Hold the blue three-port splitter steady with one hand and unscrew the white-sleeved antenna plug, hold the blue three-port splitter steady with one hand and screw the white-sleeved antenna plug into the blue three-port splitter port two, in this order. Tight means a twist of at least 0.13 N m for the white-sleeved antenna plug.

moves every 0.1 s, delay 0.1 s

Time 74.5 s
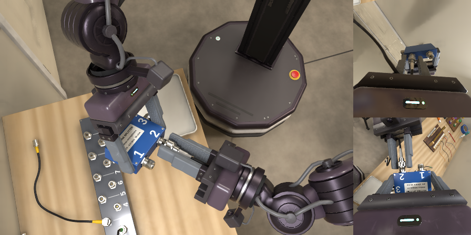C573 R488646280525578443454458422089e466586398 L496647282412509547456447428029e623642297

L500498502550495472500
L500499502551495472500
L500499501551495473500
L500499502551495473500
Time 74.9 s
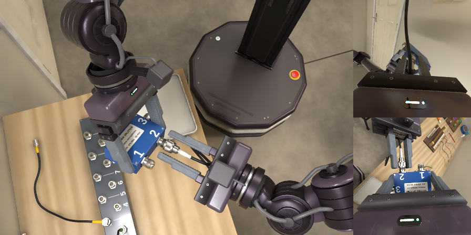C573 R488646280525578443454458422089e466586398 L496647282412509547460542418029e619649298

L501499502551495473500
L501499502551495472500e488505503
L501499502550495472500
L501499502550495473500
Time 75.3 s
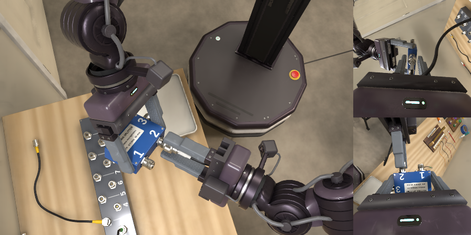C573 R488646280525578443454458422089e466586398 L496647282412509547491594466029e615652299

L501499502551495473500
L500499502551495473500
L500499502549496473471
L501499502533497482500
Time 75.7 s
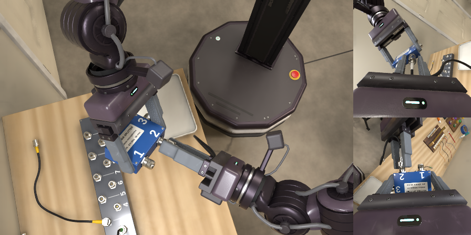C573 R488646280525578443453458422089e466586398 L496647282412508547534580549029e608656302

L501498502513498493500
hold
hold
hold
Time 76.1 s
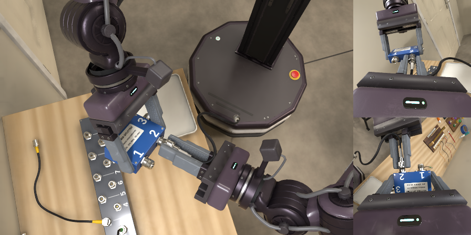C573 R488646280525578443453458422089e465586398 L496647282412508547541564565019e608657303

L501499502498501501500
L501499502482502510500
L501499502462504521500
L501499502451505526500e510488493
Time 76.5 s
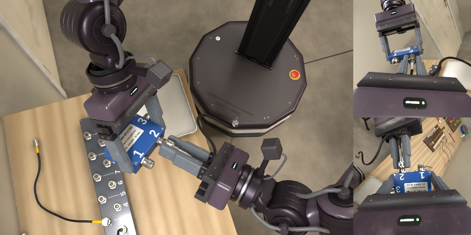C573 R488646280525578443453458422089e466586398 L496647282412508547538573557019e608657302

L501498502449505527500
L501498502449505528500
L501499502449505528500
L501499502449504528500
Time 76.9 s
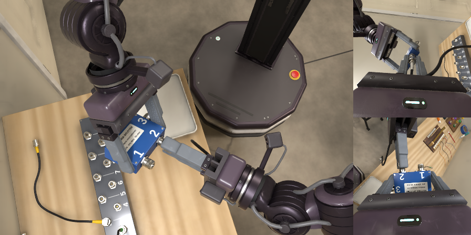C573 R488646280525578443454458422089e466586398 L496647282413508548502599486019e614653300

L501499502449504528500
L501499502449505528500
L500499502449505527500e508483495
L500499502449504528500
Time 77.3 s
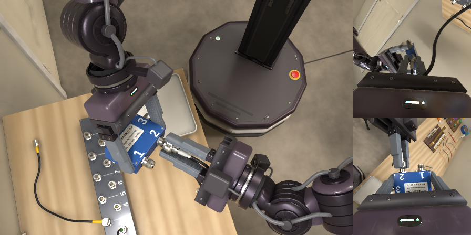C573 R488646280525578443454458422089e466586398 L496647282413508548460544420019e620647298

L501499502449504528500
L501499502449505527500
L501499501449505527500
L500499501449504528500
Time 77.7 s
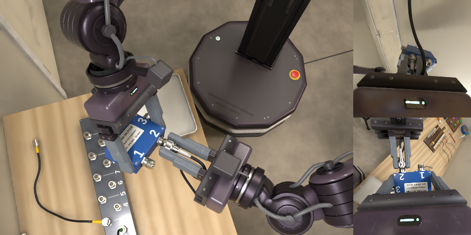C573 R488646280525578443454458422089e466586398 L496647282413508548452468418019e623643297

L500499502449504528500
L500499501449504528500
L500499501449505528500
L501499501449504528500
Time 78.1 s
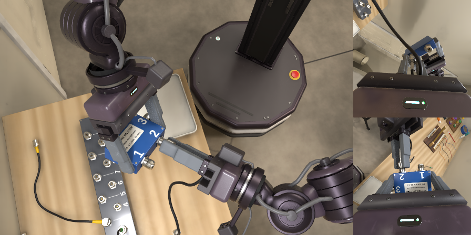C573 R488646280525578443454458422089e466586398 L496647282413509548476407473019e625638296

L501499502449504528500
L500499501449504528500
L500499501450505528500e495487499
L500499501467503519500
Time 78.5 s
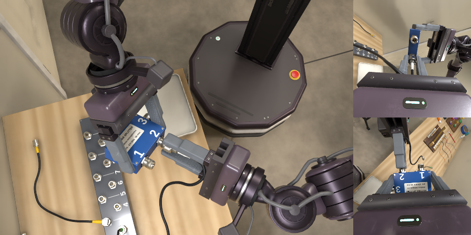C573 R488646280525578443454458422089e466586398 L496647282412509548517414548019e626632296

L501499502487501507500
hold
hold
hold
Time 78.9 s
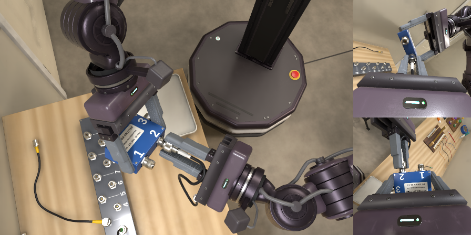C573 R488646280525578443454458422089e466586398 L496647282412509548532436570019e625629295

L500499501
hold
L500499502500500500510
L501498502500500500509
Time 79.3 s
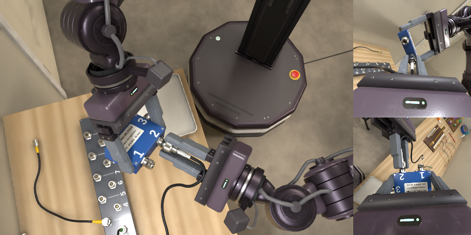C573 R488646280525578443453458422089e466586398 L496647282413509548532436570019e625630295

hold
hold
hold
hold
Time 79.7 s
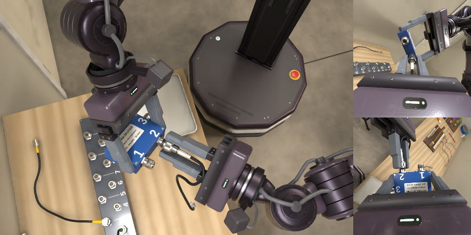C573 R488646280525578443453458422089e466586398 L496647283413509548532436570028e625629295

hold
L501499501513498493500
L500499501534496481500
L500500501547496474500
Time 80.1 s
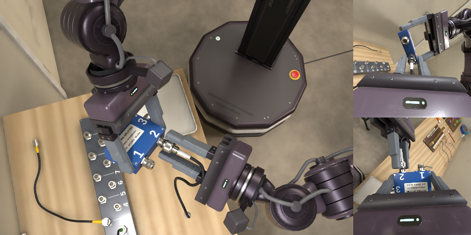C573 R488646280525578443453458422089e466586398 L496647282412509547528429565028e626630295

L501500501550495473500
L501500501551495472500
L501499501551495472500
L501499502551495472500
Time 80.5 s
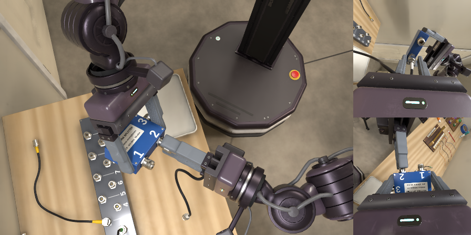C573 R488647280525578443453458422089e466586398 L496647282412508547489401498028e625636296

L501500502550495472500e493509501
L500499502550495473500
L500499502551495473500
L501500502551496472500
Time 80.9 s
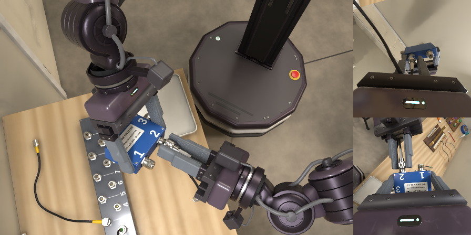C573 R488646280525578443454458422089e466586398 L495647282412508547455452425028e623643297

L501499501551496472500
L500499502551495472500
L500499502550495472500
L501499502550495472500
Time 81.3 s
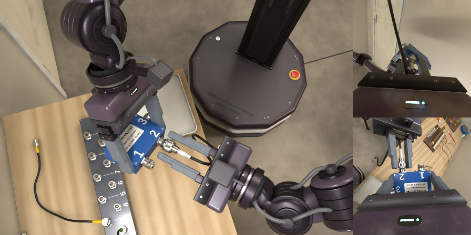C573 R488646280525578443453458422089e466586398 L495648282412509548459538417028e618649298

L501499502551495473500e488507503
L501499502551495473500
L501499502550495472500
L500499502551495472500
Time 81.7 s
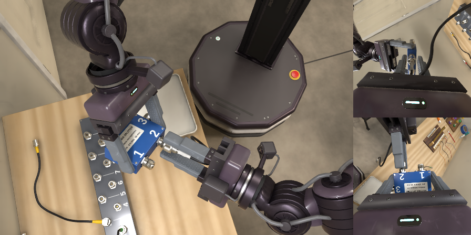C573 R488646280525578443454458422089e466586398 L496647282412508548488592462028e615652299

L500499502551495473500
L501499502551495473500
L501498502550495472472
L501499502537497479500
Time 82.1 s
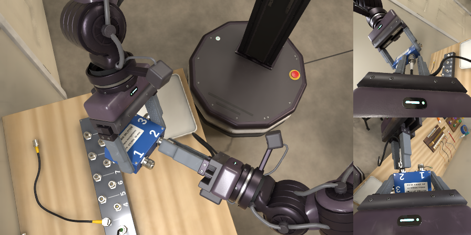C573 R488646280525578443453458422089e466586398 L496647282412508547533582546028e608657302

L501499502517498491500
hold
hold
L501498502486502508500
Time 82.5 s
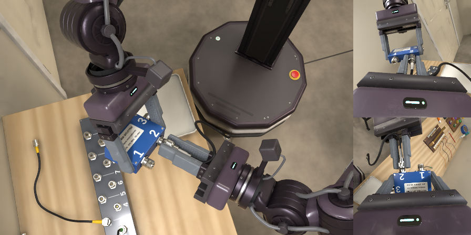C573 R488646280525578443454458422089e466586398 L496647282412508547541563565019e607657303

L500499502465504519500e507490495
L501499502452504526500
L501499502449505528500
L501498502449505528500
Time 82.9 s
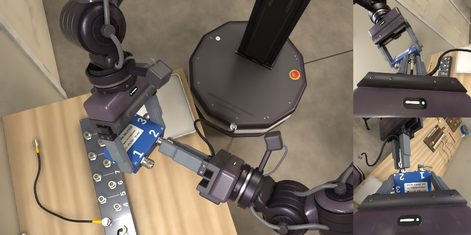C573 R488646280525578443454458422089e466586398 L495648282412508548524593528019e611655301

L501498502449504527500
L501499502449504528500
L501499502449505528500e510486495
L501499502449505528500
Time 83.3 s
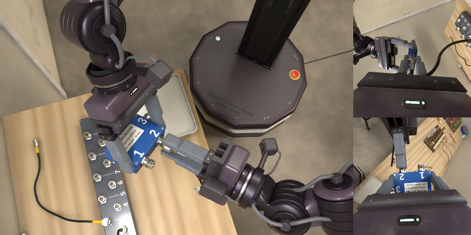C573 R488646280525578443454458422089e466586398 L496647282412508548483587453019e615652299

L501499502449505528500
L500499502449504528500
L500499502449504528500
L501499501449505528500
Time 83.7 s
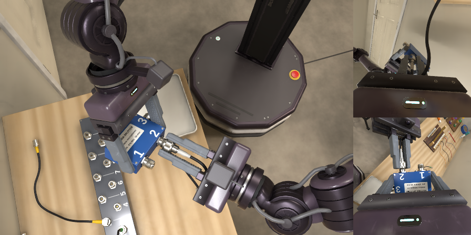C573 R488646280525578443454458422089e466586398 L495647282413508548454517413019e620646298

L501499501449505528500
L501499501449504528500
L500499502449504528500
L500499502449504528500
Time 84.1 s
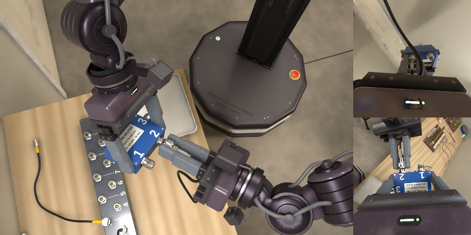C573 R488646280525578443454458422089e466586398 L496647282413508548459434437019e623641297

L500499502449505528500
L500499501449505528500e499484499
L501499501449504528500
L501499502450504528500
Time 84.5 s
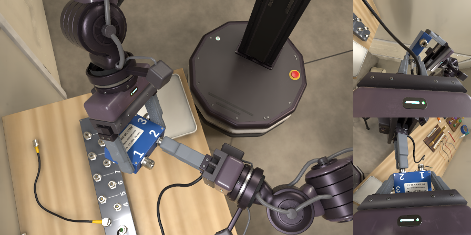C573 R488646280525578443454458422089e466586398 L495647282413509548495400508019e625635296

L501499502450505528500
L500498501462504521500
L500498501483501509500
hold
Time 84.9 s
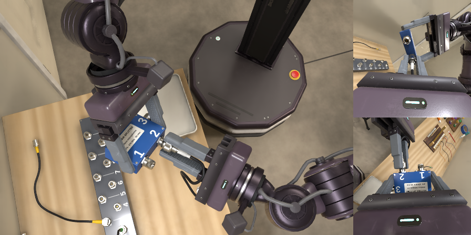C573 R488646280525578443454458422089e466586398 L496647282413509548531433568019e625630295

hold
hold
hold
L500499501
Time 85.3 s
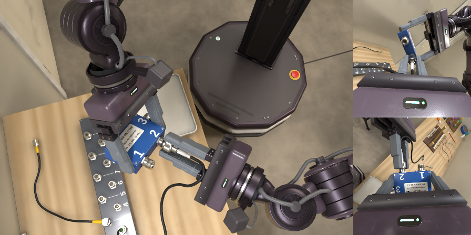C573 R488646280525578443454458422089e466586398 L495647282412509548531436570019e625629295

L500499501500500501500
hold
hold
hold
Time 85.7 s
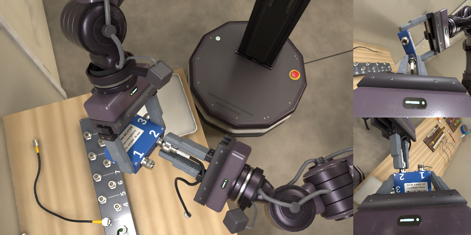C573 R488646280525578443453458422089e466586398 L495647282413509548532436570019e625630295

hold
hold
hold
L500499501500500500510
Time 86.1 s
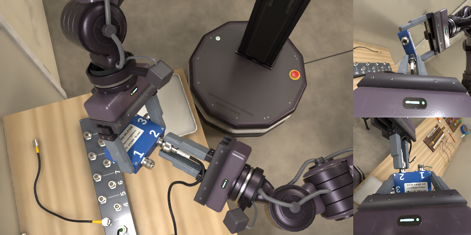C573 R488646280525578443454458422089e466586398 L495647282413509548532436570019e625630295

hold
hold
hold
hold
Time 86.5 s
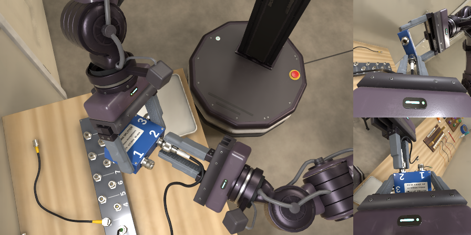C573 R488646280525578443453458422089e466586398 L495647282413509548532436570028e625630295

hold
L501499501503499498500
L501499501521497488500
L501499501541496478500
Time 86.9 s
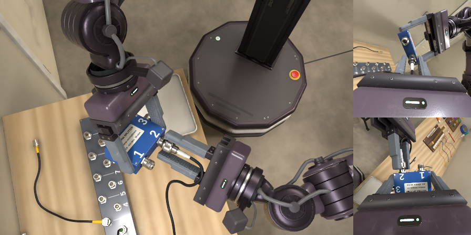C573 R488646280525578443453458422089e465586398 L495647282412509547531434569028e625630295

L501499501550496473500
L501499501551495472500
L501499501550495472500
L501500502550495472500
